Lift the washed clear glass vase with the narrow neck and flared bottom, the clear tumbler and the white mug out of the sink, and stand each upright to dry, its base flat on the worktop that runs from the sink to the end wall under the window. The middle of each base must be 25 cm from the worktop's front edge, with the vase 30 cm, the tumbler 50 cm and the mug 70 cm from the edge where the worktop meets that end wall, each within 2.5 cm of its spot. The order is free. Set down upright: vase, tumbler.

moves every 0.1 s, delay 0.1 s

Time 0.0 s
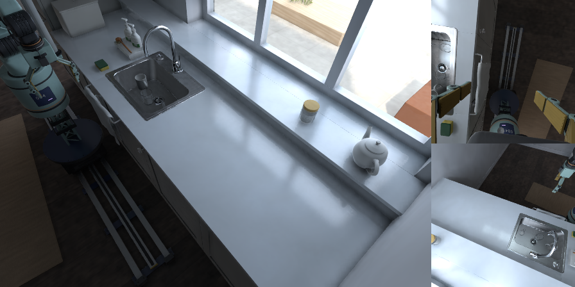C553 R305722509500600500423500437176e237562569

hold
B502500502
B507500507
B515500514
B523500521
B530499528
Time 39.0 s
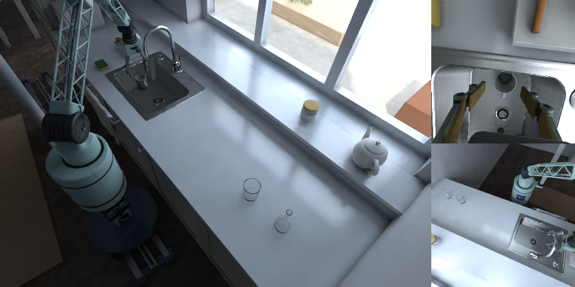C553 R367795638500600497579502562107e358619567

R500504502
hold
hold
R498513501
R497526502
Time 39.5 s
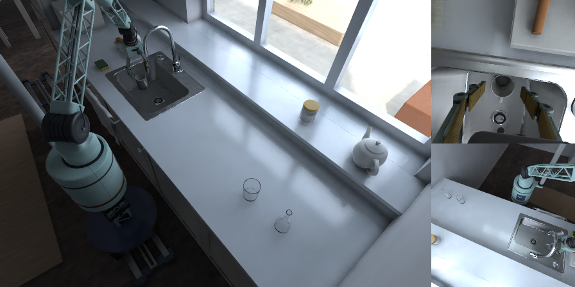C553 R367798640500600500578500563107e358620568

R497534502
R499532500
R500527500
R500521500
R500511500
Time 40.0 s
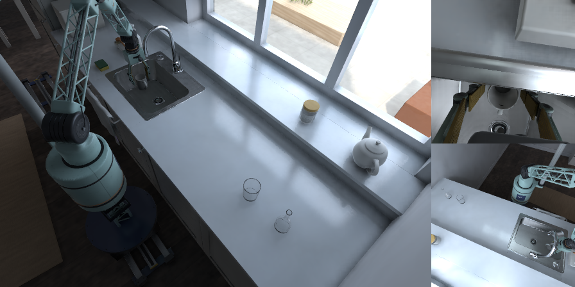C553 R366813640500600499578500563107e358631575

hold
hold
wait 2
R500500500500500500460
R500500500500500500460
R500500500500500500460
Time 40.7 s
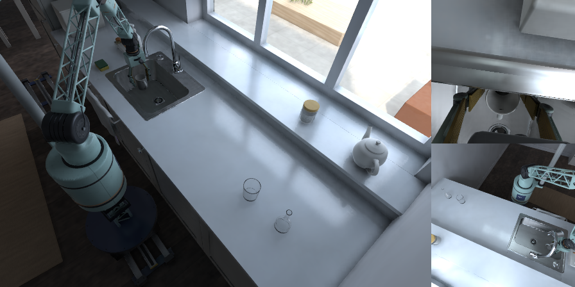C553 R366816640500600500578500563107e358633576

hold
R500500500500500500466
hold
hold
hold
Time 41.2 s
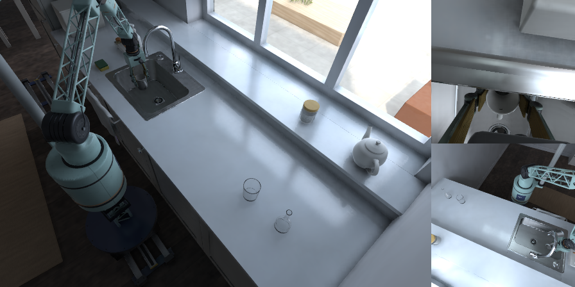C553 R366816640500600500578500563075e358633576

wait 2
R500487499
R500474497
R499462489500501500500
R499459482499502500500
R499458474499503500500
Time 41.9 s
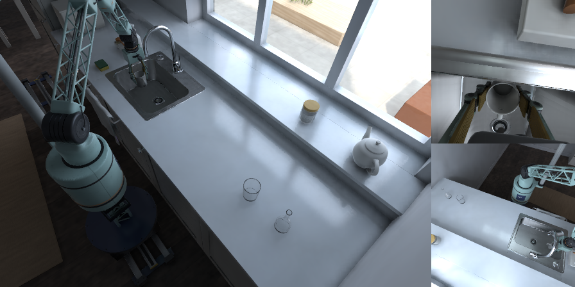C553 R366807639500600501578499563075e358625571

R500460469499503500500
R501464465498503500500
R501465463
R501467462497502501500
R502468462498503501500
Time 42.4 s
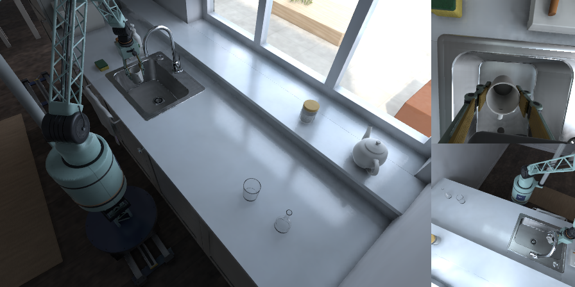C553 R366786622501600502581498559075e357604554

R503470463498503500500
R504473464498502500500
R505478468497502500500
R505482474
R503490485
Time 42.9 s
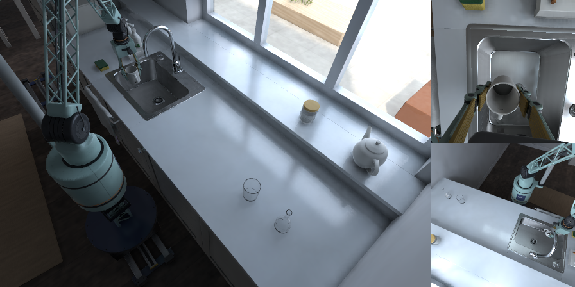C553 R368771603500600502584499555075e358588537

R501496495
hold
hold
R503493487
R508486474501501500500
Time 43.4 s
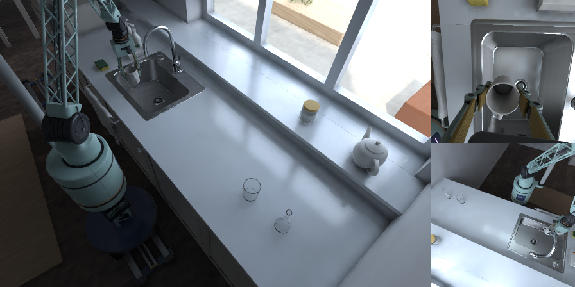C553 R368769598500600499584500555075e358585533

R515481461
R521483456500501500500
R526487454
R530491455
R534496457
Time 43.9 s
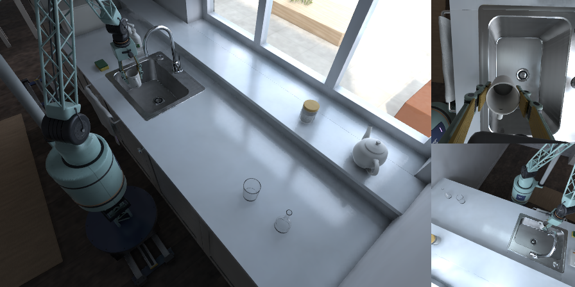C553 R377762579500600503585499553075e362576518

R536499457497499499500
R537501458
R538502459
R539502460498499499500
R539501459
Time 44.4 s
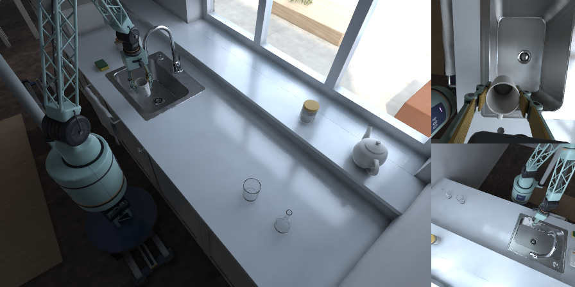C553 R398761554499600502584500554075e377571503

R539500459498499498500
R539499459
R538499459497499498500
R538499459
R538499460498499498500
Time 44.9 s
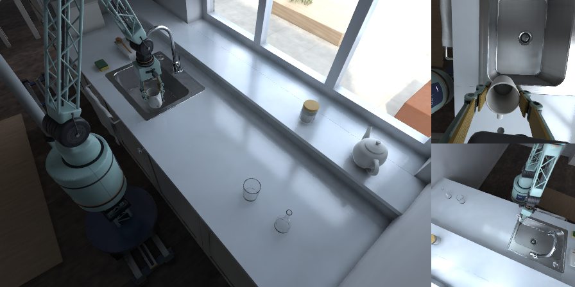C553 R416761534499600502583500556075e387570493

R538498459
R539498459
R540499459497499498500
R539500459
R539500459
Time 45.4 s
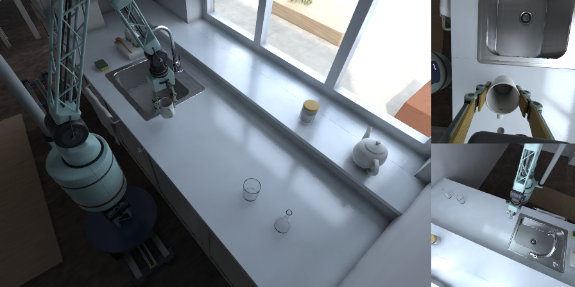C553 R439761511499600502582500558075e400570478

R539499459498499498500
R539500459
R539500459497499499500
R540500459
R540500459497499498500
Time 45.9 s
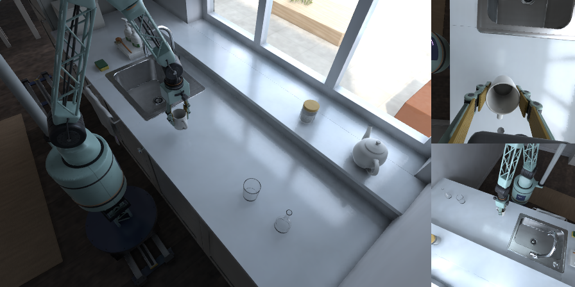C553 R457761491499600502581500559075e410571467

R540500459498499498500
R539499459
R539499459498499498500
R539500459
R539500459498499498500
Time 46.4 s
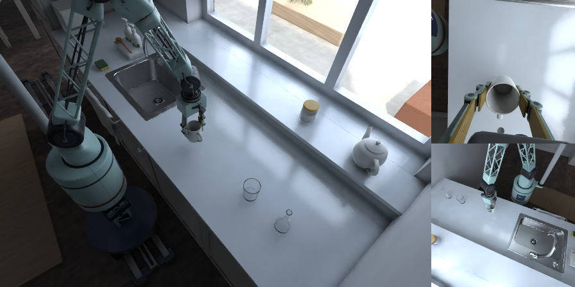C553 R477761469499600502580500560075e420574454

R540501459498499499500
R540501460498499499500
R541502460498499498500
R540503460498499498500
R536504463498499498500
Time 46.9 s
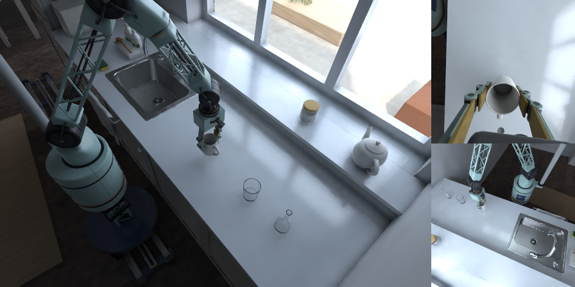C553 R498762448499600502579500562075e432580442

R532506467
R526507474498499498500
R519509481
R510506490
R504502496
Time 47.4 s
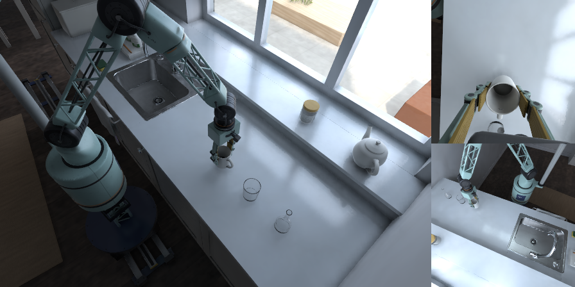C553 R513766431499600501578500563075e442587433

hold
hold
R501506501
R501513501
R501516500
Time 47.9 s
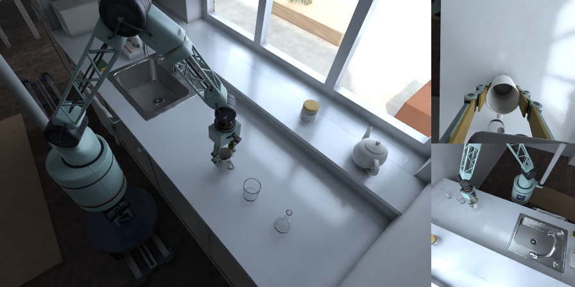C553 R513767431500600500578500563075e442588433

R500512500
R500508500
R500506500
hold
hold
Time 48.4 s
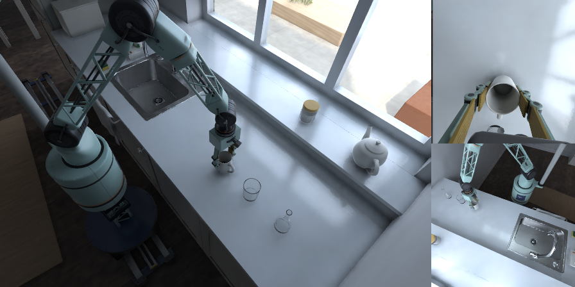C553 R514773431500600500578500563075e447591433

R500501500500500500533
hold
hold
hold
hold
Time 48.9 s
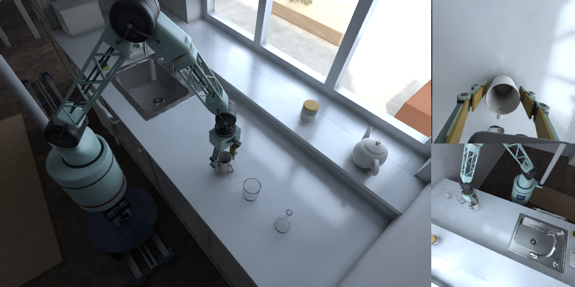C553 R514774431500600500578500563108e447592433

hold
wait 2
R500487500
R500474500
R499461500
R500458500
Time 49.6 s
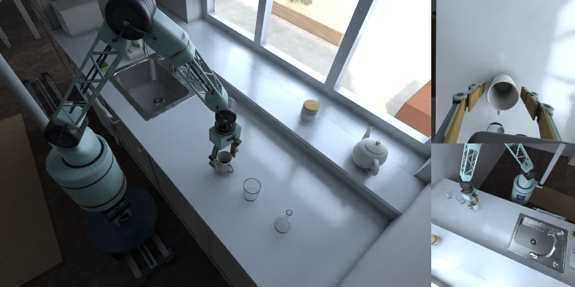C553 R514768431501600500578500563108e443588433

R500456500
R500459500
R500466500
R500473500
R500485500
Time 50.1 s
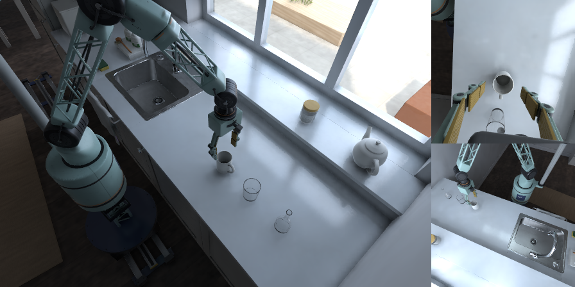C553 R514746431501600500578499563108e429578434

hold
hold
hold
hold
hold
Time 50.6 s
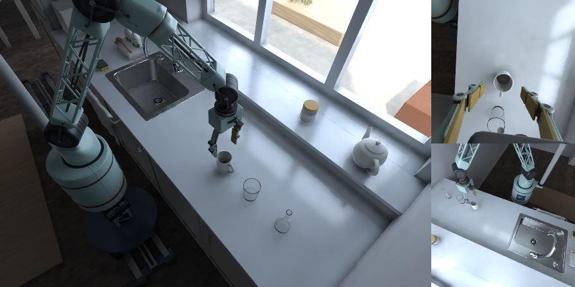C553 R514743431500600500578500563108e427577434

hold
hold
hold
hold
hold
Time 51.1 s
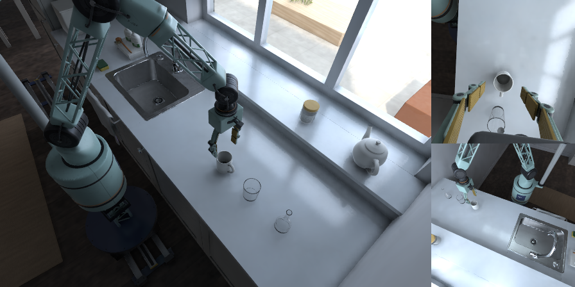C553 R514743431500600500578500563108e427577434

hold
hold
hold
hold
hold
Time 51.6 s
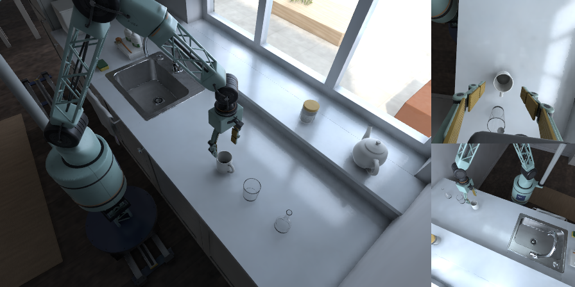C553 R514743431500600500578500563108e427577434

done
